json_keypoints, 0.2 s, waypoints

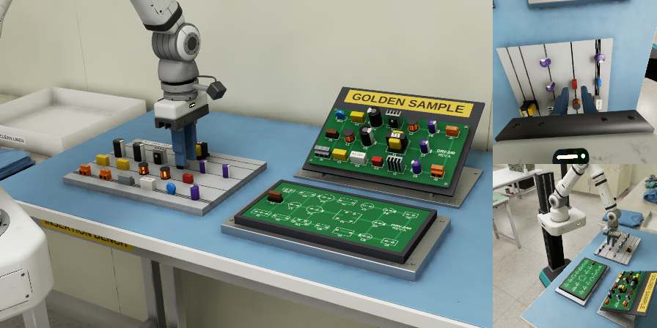R 520 143 71, -1 0 -100, -91 -42 1, 23. Base. Camera -53 -915 553, 51 76 -39, 82 -57 -5
{"arm": {"points": [521.1, 143.7, 190.5, 539.3, 152.2, 70.3, 500.3, 134.2, 70.8]}, "base": [0.0, 0.0, 0.000]}

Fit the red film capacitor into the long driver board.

{"arm": {"points": [520.3, 143.7, 178.3, 538.5, 152.0, 58.0, 499.4, 134.4, 58.6]}, "base": [-0.2, 0.0, 0.000]}
